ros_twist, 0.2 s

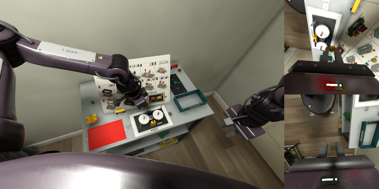R 339 -304 191, 0 0 -100, 89 46 0, 26. L 441 55 140, 18 -27 -95, 83 55 0, 18. Base. Head 9 56. Camera 126 10 688, 56 9 -83, 16 -99 0

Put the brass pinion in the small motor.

right_twist: {linear: {x: 0.000, y: -0.002, z: 0.000}, angular: {x: 0.00, y: 0.00, z: 0.00}}
right_gripper: {position: 0.026}
left_twist: {linear: {x: -0.082, y: -0.147, z: -0.139}, angular: {x: -0.02, y: -0.03, z: -0.31}}
left_gripper: {position: 0.000}
cmd_vel: {linear: {x: 0.000, y: 0.000}, angular: {z: 0.00}}
head: {pan: 0.00, tilt: 0.00}
